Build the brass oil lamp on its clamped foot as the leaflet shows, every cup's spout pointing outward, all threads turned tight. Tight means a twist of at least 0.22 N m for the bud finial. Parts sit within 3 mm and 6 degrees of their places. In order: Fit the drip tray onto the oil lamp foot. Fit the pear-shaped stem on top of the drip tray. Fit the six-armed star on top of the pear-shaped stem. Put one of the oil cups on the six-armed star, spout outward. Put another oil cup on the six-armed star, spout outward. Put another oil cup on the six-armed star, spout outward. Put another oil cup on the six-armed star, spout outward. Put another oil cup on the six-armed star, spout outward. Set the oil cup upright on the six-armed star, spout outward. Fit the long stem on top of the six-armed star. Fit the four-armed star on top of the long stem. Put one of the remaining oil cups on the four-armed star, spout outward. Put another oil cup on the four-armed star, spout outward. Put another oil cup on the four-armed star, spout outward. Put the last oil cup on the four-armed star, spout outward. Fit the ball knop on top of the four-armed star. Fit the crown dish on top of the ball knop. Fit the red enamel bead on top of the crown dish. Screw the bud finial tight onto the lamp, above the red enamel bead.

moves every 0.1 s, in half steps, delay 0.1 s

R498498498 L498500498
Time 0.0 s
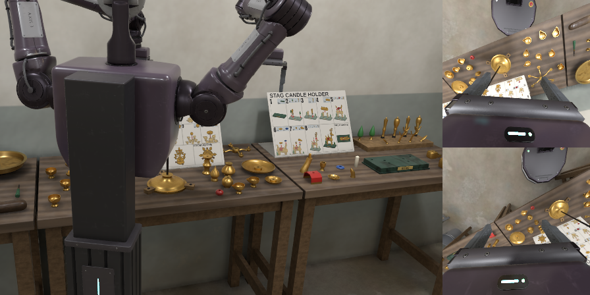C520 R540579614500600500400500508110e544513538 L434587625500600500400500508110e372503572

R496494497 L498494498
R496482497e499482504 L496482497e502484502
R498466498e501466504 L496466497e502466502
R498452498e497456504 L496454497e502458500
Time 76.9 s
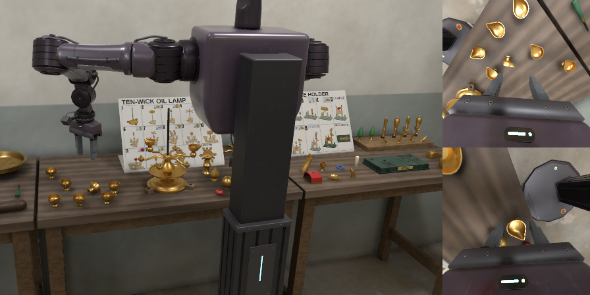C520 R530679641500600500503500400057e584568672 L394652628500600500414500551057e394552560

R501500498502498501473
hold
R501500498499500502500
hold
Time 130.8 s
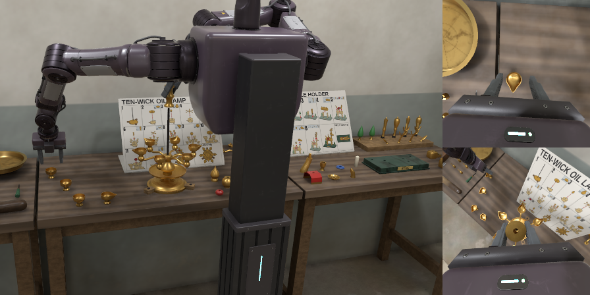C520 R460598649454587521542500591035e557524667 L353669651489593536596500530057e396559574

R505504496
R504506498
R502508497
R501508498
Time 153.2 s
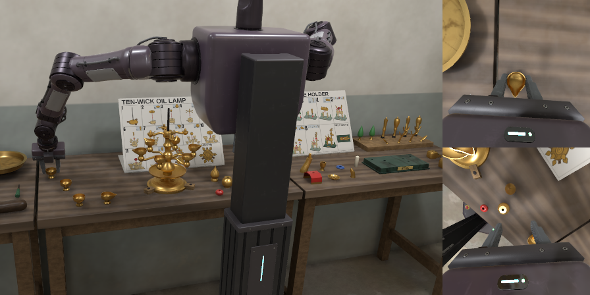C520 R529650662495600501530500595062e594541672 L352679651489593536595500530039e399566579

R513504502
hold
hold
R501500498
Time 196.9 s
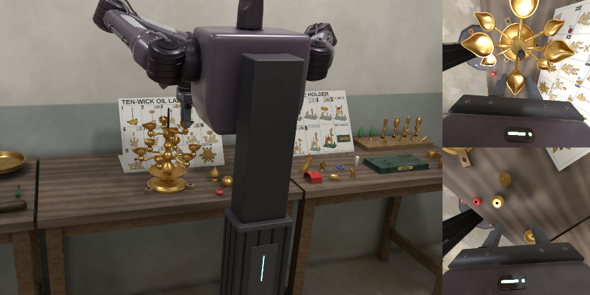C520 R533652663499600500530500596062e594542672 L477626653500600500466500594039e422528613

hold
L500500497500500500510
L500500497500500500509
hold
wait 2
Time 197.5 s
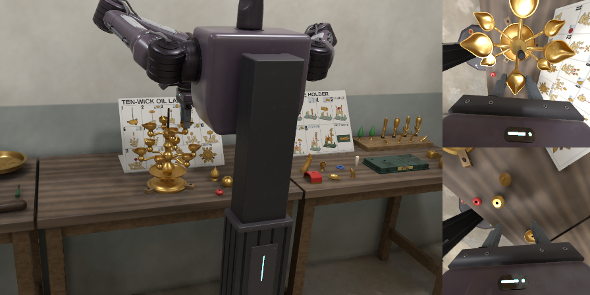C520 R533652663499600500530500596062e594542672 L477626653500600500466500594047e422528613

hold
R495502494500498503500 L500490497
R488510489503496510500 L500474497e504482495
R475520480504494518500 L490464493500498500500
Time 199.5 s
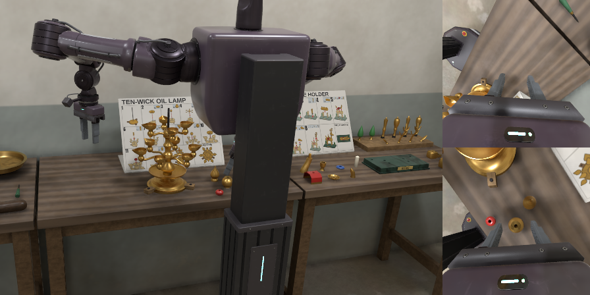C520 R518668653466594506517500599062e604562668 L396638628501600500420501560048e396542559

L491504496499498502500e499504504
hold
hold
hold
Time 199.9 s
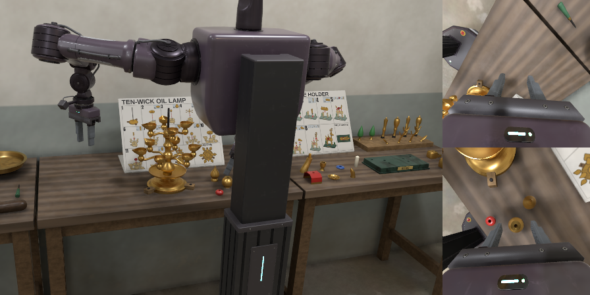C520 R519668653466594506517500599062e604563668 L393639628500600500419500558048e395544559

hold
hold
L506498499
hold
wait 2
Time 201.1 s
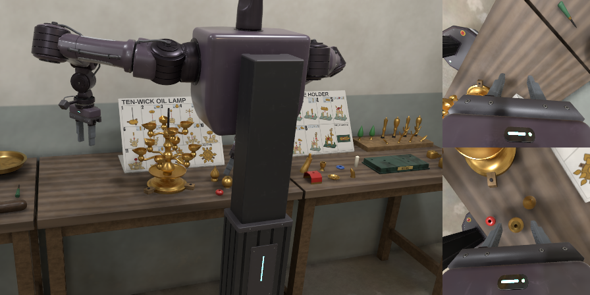C520 R518668653466594506517500599062e604563668 L394639628500600499419500558048e395544559

R504536495
R502544497500498500500
R501542498
R501532498
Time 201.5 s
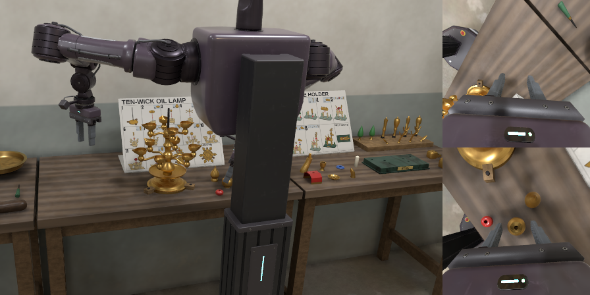C520 R518677653466594505516500599062e602567668 L394639628500600499419500558048e395544559

R501522498
R503514500e501514496
R503506500
hold
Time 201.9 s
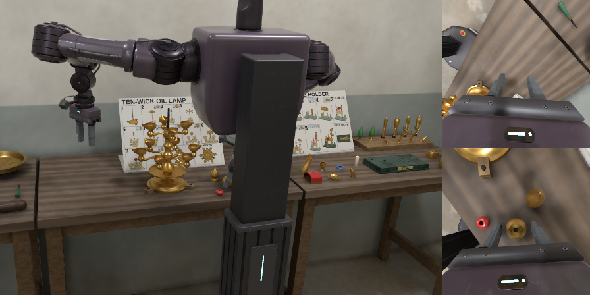C520 R518681653466594505516500599062e601570668 L394639628500600500419500558048e395544559

hold
R501498498500500500469
hold
R501500498
R503500500
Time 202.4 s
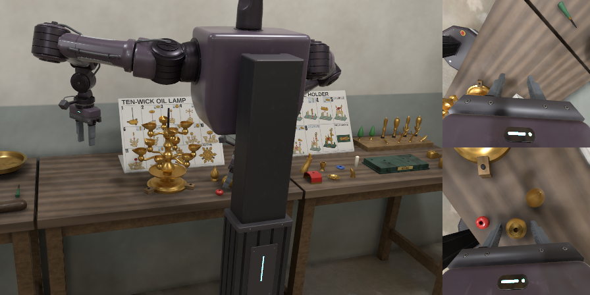C520 R518682653466594505516500599059e601571667 L394639628500600499419500558048e395544559

hold
hold
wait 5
R504498501
hold
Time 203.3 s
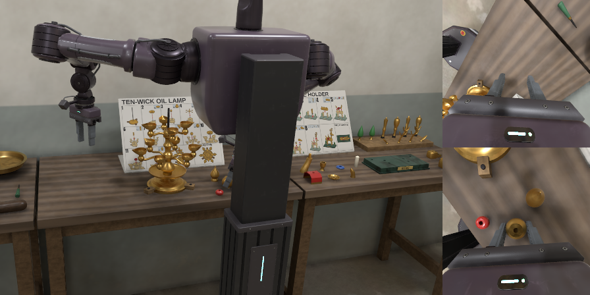C520 R518682653466594505516500599043e601571667 L394639628500600499419500558048e395544559

hold
hold
R500480497
R496456495502502501500
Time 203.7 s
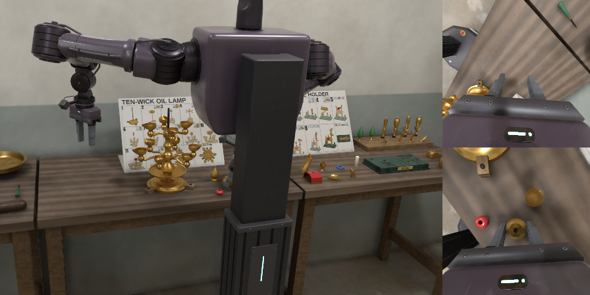C520 R519681653467594505516500599043e601571667 L394639628500600499419500558048e395544559

R483426490502504501500
R470402483500506500500
R454384479500508500500
R443380474500510500500e439450527
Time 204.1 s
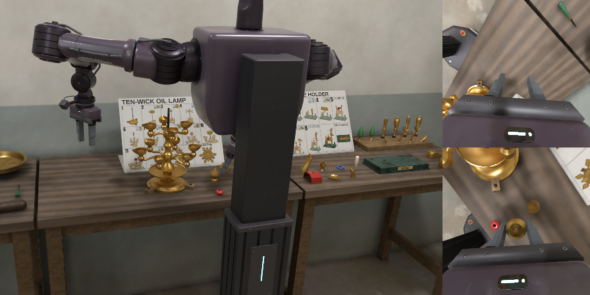C520 R514664651466594507520500598043e602565669 L394639628500600499419500558048e395544559

R435380473498512499500
R433380474498512499500
R429380476500512500500
R425384481502512501500 L504496498
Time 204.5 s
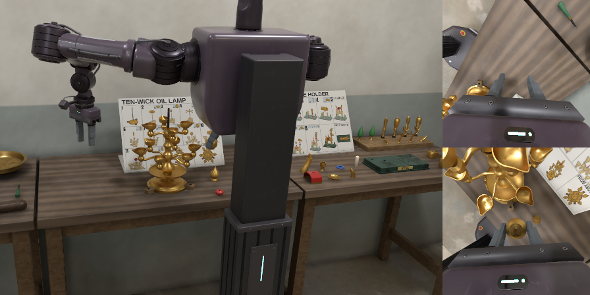C520 R499638645467594509528501596043e586554674 L394639628500600499419501558048e395544559

R419388489500512500500e404422493
R415392495500512500500e412404481
R414404502502512501500e424412472
R424418507502510501500e439426468
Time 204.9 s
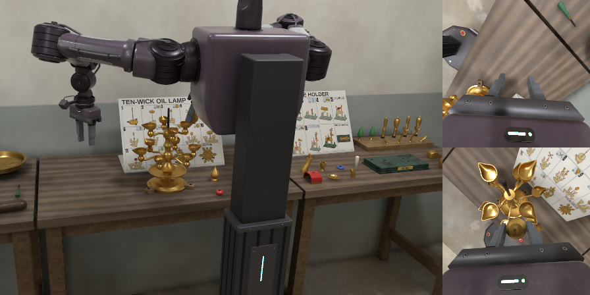C520 R480614644469594513537500593043e566537673 L394639628500600499419500558048e395543559

R444438506499506502500e460448474
R465458504500504503500e475462480
R486480502e487480488
Re495494496
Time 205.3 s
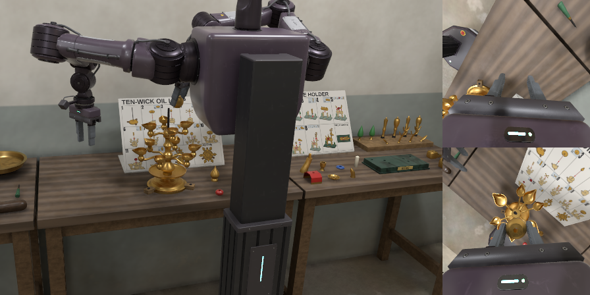C520 R469603645469594514542500591043e556524667 L394639628500600499419500558048e395543559

hold
hold
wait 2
R504496498
hold
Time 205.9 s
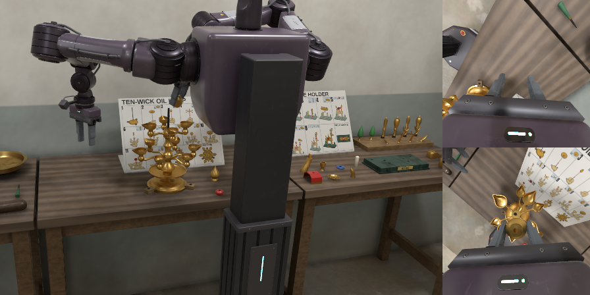C520 R469603645469594514542500591043e556523666 L394639628500600499419500558048e395543559

hold
R493496503
R483498507
R476500510
R473502510
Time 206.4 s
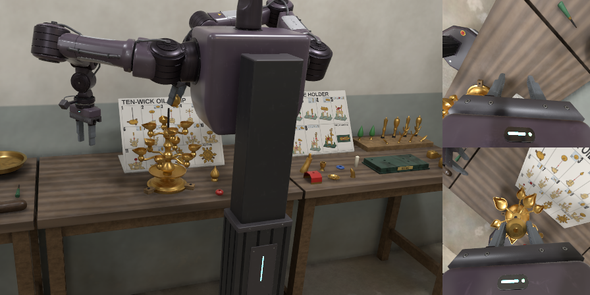C520 R466603646469594514541500591043e554523666 L394639628500600499419500558048e395543559

R481504506
R490504503
R500504500
R504504498
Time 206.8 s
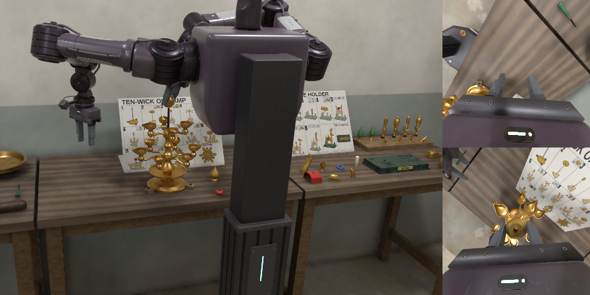C520 R461605648469594514542500591043e551524665 L394639628500600499419500558048e395543559

R504504498
R502506497
R504508498
R503508500
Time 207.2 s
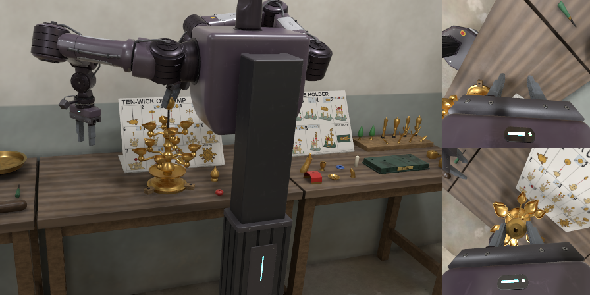C520 R461607648469594514542500591043e550525665 L394639628500600499419500558048e395543559

hold
R504498498
hold
hold
R504508498
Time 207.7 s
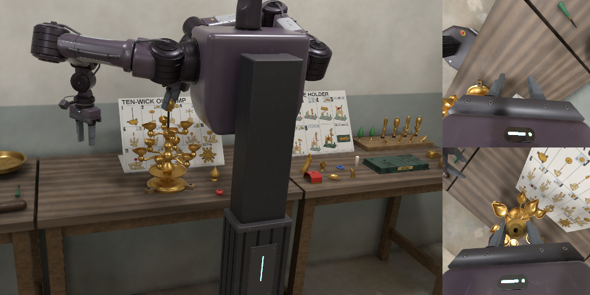C520 R461608648469594514542500591043e550526665 L394639628500600499419500558048e395543559

R504522498
R501540498
R501552498
R504554498
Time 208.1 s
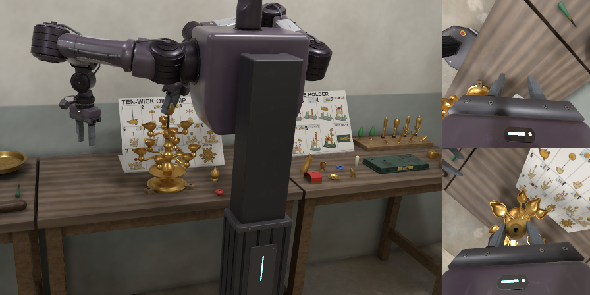C520 R461613648469594514542500591043e549529666 L394639628500600499419500558048e395543559

R504548498
R504534498
R504520498499500502500
R504512498
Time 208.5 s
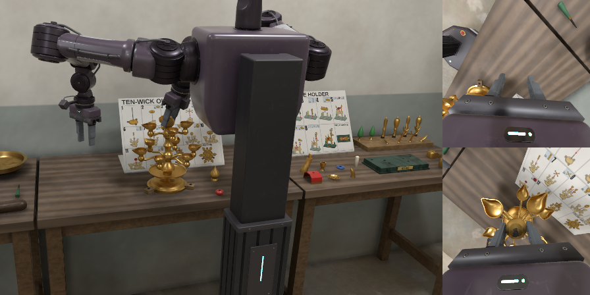C520 R461624648469594514542500591043e547535667 L394639628500600499419500558048e395543559

R504510498
hold
hold
R501500498500500500510
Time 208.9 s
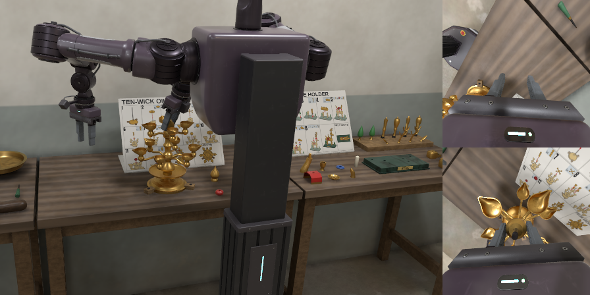C520 R461627648468594514542500591043e547536667 L394639628500600500419500558048e395543559

hold
hold
hold
hold
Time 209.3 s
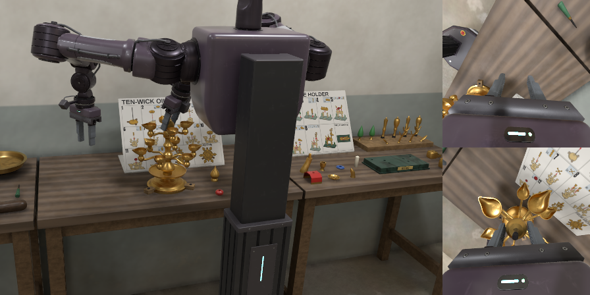C520 R461627648468594514542500591053e547536667 L394639628500600500419500558048e395543559

hold
R506496499
R511482495
R516468494
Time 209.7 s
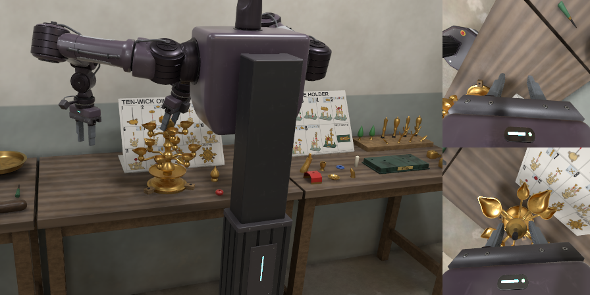C520 R462627648468594514542500591053e547536667 L394639628500600499419500558048e395543559

R534464500500496500500e531474505
R556466508500492500500
R579472517500490500500
R600480522500486500533
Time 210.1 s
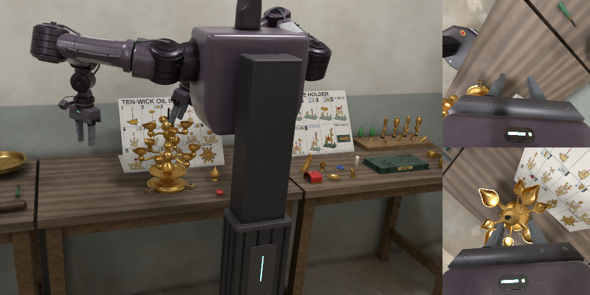C520 R470619649468594513538500593053e555531669 L394639628500600500419501558048e395543559

R616496527500482500500
R625514528500482500500
R623538527500482500500e632526491
R618558524500482500500e627536481
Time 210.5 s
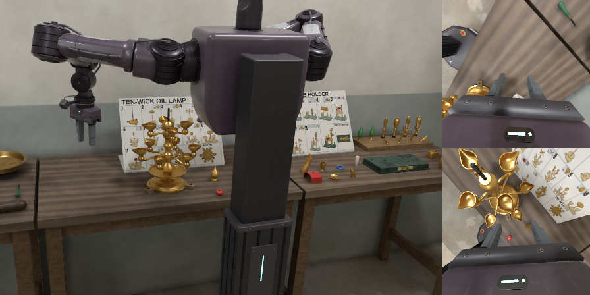C520 R496620655466594509526500597071e583532672 L394639628500600499419500558048e395543559

R612568522501484498500e619544472
R612572519501484498500e612546460
R609576519500484500500e605546450
R606578520500484500500e599554441
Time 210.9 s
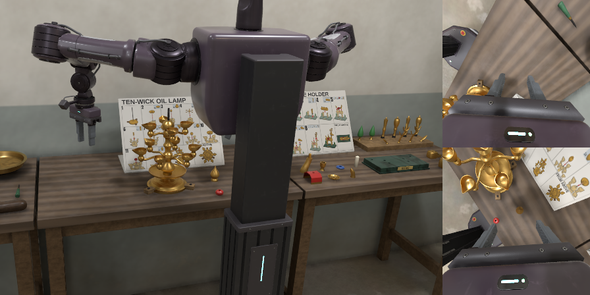C520 R520636660465594505513500599086e610541665 L394639628500600499419501558048e395544559

R606580517500484500500e588558435
R606582517500484500500e573550432 Le500502507
R605584519501484498500e556538439
R602584519501486498500e541526450
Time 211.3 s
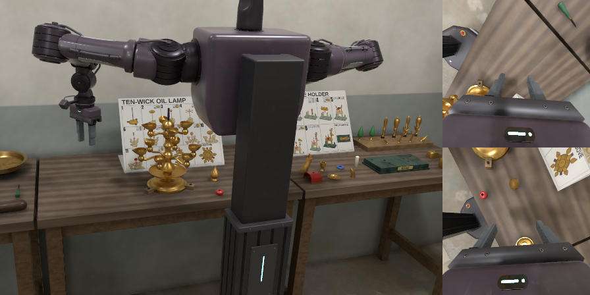C520 R544654665465594500501500600086e631552650 L394639628500600499419500558048e395544559

R590578518500486500500
R577572513500488500500
R551556507502492501500
R528538503
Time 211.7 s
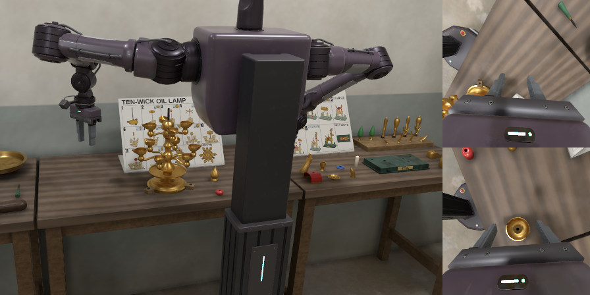C520 R562671668465594497492500600086e637557643 L394639628500600499419500558048e395544559

R512520501501498498500
hold
hold
hold
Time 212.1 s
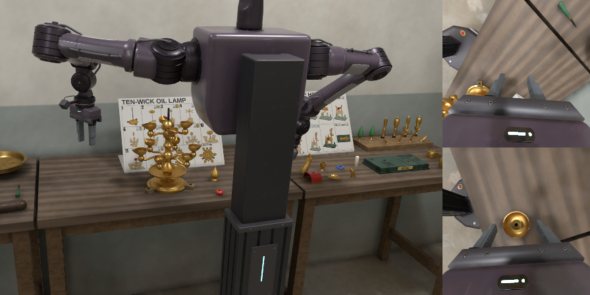C520 R565675669466594497490500600086e636558643 L394639628500600499419500558048e395544559

hold
hold
R498498499
hold
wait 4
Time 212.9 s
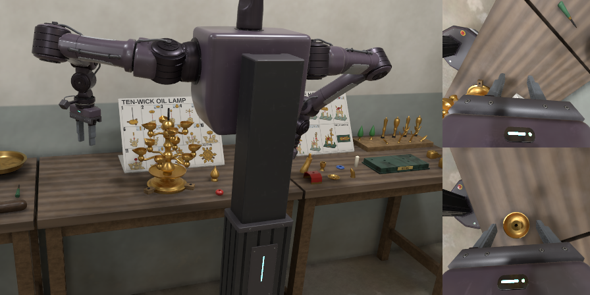C520 R564675669466594497490500600086e636558643 L394639628500600499419500558048e395544559

hold
R501510496500502500500
R501520496
R501524498
R501524498
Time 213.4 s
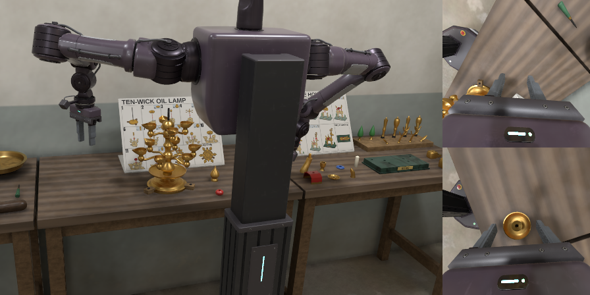C520 R564678668466594497491500600086e635559644 L394639628500600499419500558048e395544559

R501520498
R501514498
hold
R501502498
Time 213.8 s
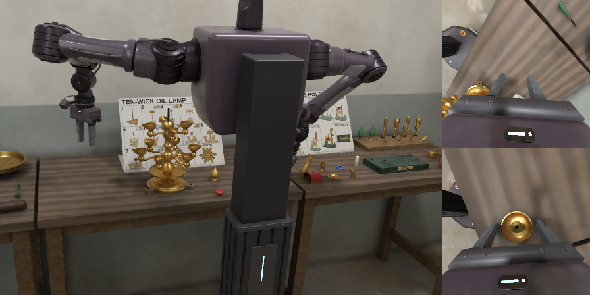C520 R564682668466594497491500600086e633561647 L394639628500600499419500558048e395544559

R501500498500500500472
hold
hold
hold
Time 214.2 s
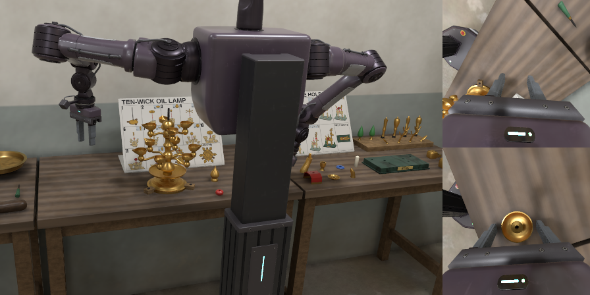C520 R564682668466594497491500600086e633561647 L394639628500600499419500558048e395544559

hold
hold
hold
hold
hold
R501500498500500500490
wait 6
R497482498
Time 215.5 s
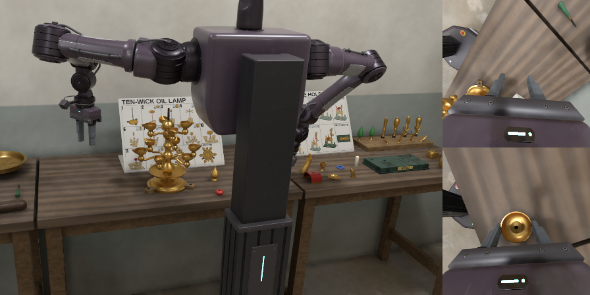C520 R564682668466594497491500600065e633561647 L394639628500600499419500558048e395544559

R491460496
R467436491500498500500
R444420482500494500500
R420412477500492500500
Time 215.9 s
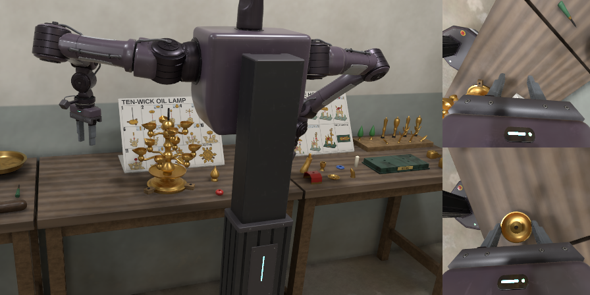C520 R561674667466594497491500600065e635559645 L394639628500600499419500558048e395544559

R405412474500492500500
R398414471500490500500
R398414471500490500500
R398414471500492500500
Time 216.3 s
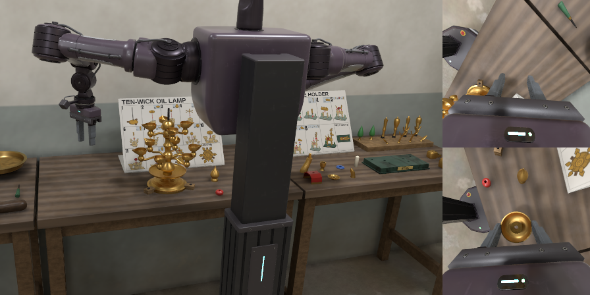C520 R541655662466594495484500599065e630556651 L394639628500600499419500558048e395544559

R398416471499492502500
R398416471499490502500
R398418471500490500500e400464556
R395418471500492500500e393458549
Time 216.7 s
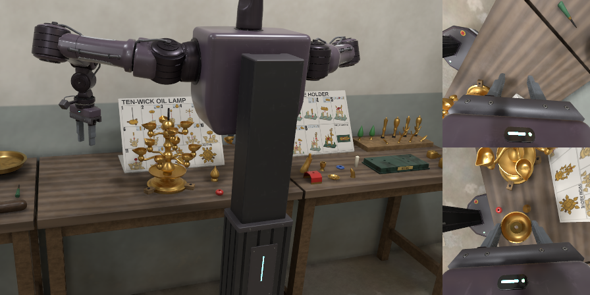C520 R518637656466594492477500597065e613552665 L394639628500600499419500558048e395544559

R395418471500492500500e392460538
R395418474500492500500e386456524
R397422475500492503500e393456512
R404428475500492503500
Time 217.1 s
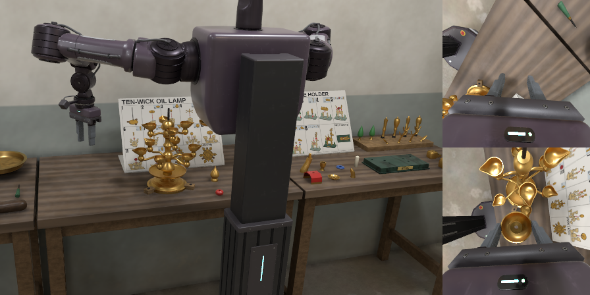C520 R494619650468594490471500596065e588542673 L394639628500600499419500558048e395544559

R415434478499492502500
R440450484500494500500
R463468490
R484484496
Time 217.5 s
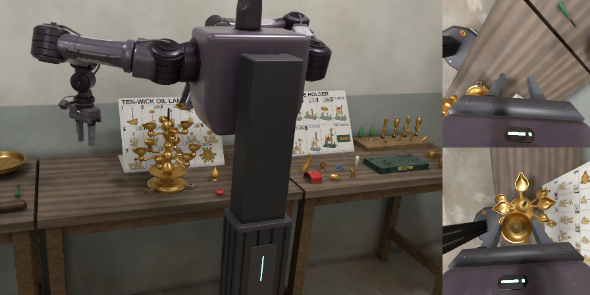C520 R475605646468594488466501594065e569534672 L394639628500600499419500558048e395544559

hold
hold
hold
hold
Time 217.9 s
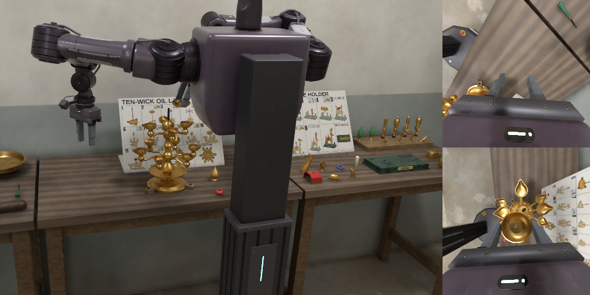C520 R473603646468594488466500594065e567533672 L394639628500600499419500558048e395544559

hold
R504498498
R506498499
hold
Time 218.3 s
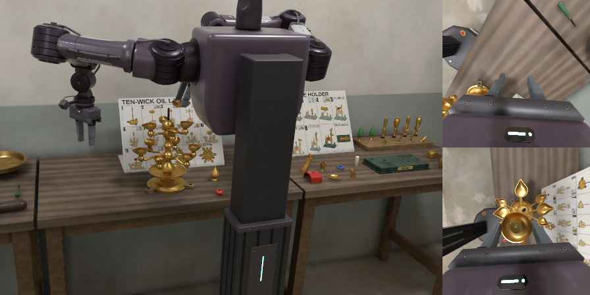C520 R473603645468594488466500594065e567533672 L394639628500600499419500558048e395544559

hold
hold
hold
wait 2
R489498502
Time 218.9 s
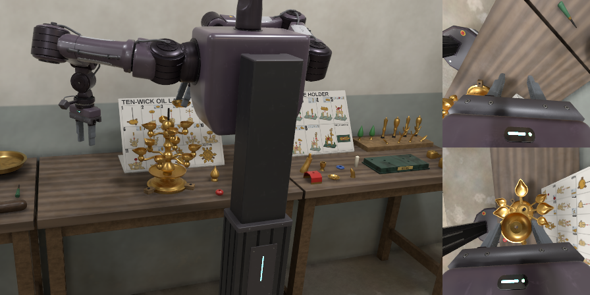C520 R473603646468594488466500594065e567533672 L394639628500600499419500558048e395544559

R473500503
R459502505
R454504506
R468506504
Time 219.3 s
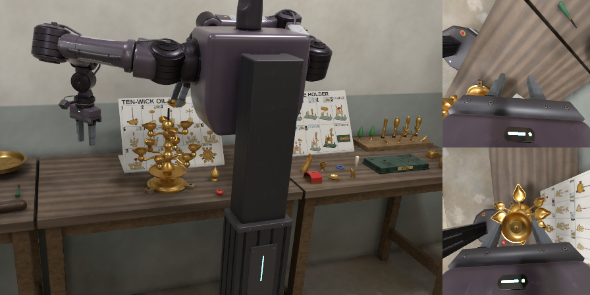C520 R467604647468594488466500594065e562533671 L394639628500600499419500558048e395544559

R484506501
R497504500
R503504500
R503506500
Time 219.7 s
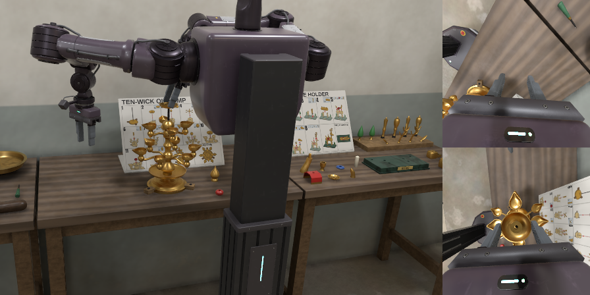C520 R462606647468594488466500594065e557534670 L394639628500600499419500558048e395544559

R501508498
R502510497
R504508498
R504504498
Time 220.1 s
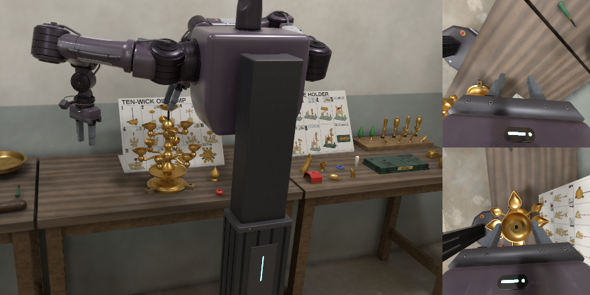C520 R462608648468594488466500594065e557535670 L394639628500600499419500558048e395544559

hold
hold
R504486498
R505474496
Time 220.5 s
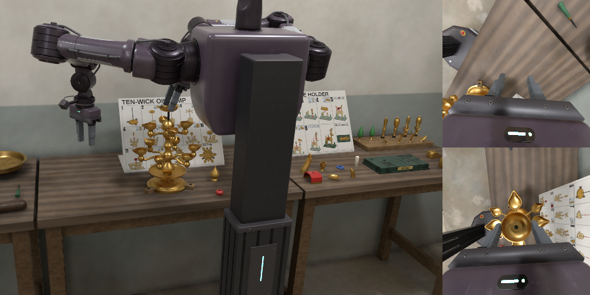C520 R462608648468594488466500594065e557535670 L394639628500600499419500558048e395544559

R515476496
R526482494
R537488492
R545494493500498500500
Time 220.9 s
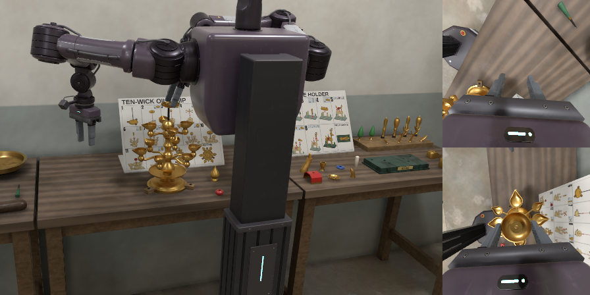C520 R464604647468594488466500594065e559534671 L394639628500600499419500558048e395544559

R542498493
R535498493
R519498494
hold
